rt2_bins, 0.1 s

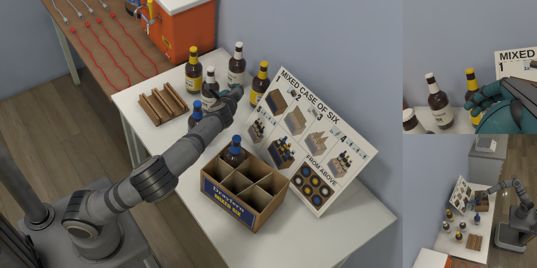R 617 170 241, 10 82 -57, 99 -13 -1, 45, tips 13 11 104, 18 68 106, 4 68 105. Base. Camera 52 -552 1204, 33 51 -80, 84 -54 0

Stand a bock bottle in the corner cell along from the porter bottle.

0 134 141 127 129 126 133 112 128 128 128 128 128 128 128 128 128 128 128 128
